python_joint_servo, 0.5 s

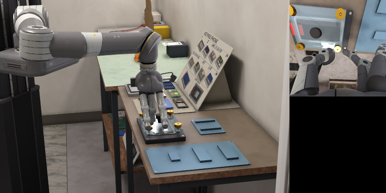R joints 51 90 83 118 117 -100 -32, 526 69 890, 1 0 -100, 65 -76 1, 30, tips 0 -28 176, 30 122 159, 0 26 178, -30 125 157. Torso joints 831. Camera 1349 -1352 1523, -48 81 -32, 86 50 -2
arm.servo_j([0.887, 1.571, 1.446, 2.054, 2.044, -1.753, -0.565])
arm.gripper.move(0.030)
arm.move_thumb(0.000, -0.028, 0.176)
arm.move_index(0.030, 0.122, 0.159)
arm.move_middle(0.000, 0.026, 0.178)
arm.move_ring(-0.030, 0.125, 0.157)
torso.move(0.831)

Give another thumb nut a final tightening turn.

arm.servo_j([0.894, 1.625, 1.404, 2.049, 1.980, -1.745, -0.574])
arm.move_thumb(0.000, -0.027, 0.176)
arm.move_index(0.030, 0.126, 0.156)
arm.move_middle(0.000, 0.025, 0.178)
torso.move(0.832)
